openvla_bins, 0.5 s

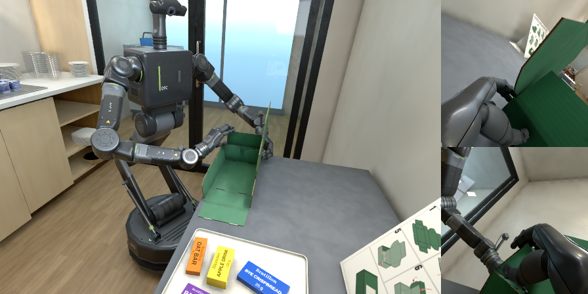R 27 -36 1107, 70 10 71, 26 -96 -12, 39, tips 18 30 124, 21 78 127, 4 89 125, -12 95 121, -27 96 107. L 162 25 1119, -65 55 -52, -75 -36 55, 60, tips 15 -12 125, 24 -88 125, 7 -87 125, -10 -41 62, -21 -40 56. Base. Camera 557, 5 -90 -43

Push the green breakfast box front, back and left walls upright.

128 128 128 128 128 129 217 126 98 128 128 140 127 128 133 128 128 127 128 128 127 128 128 128 128 128 126 128 108 128 124 128 128 130 129 128 130 128 128 128 127 128 128 127 128 128 128
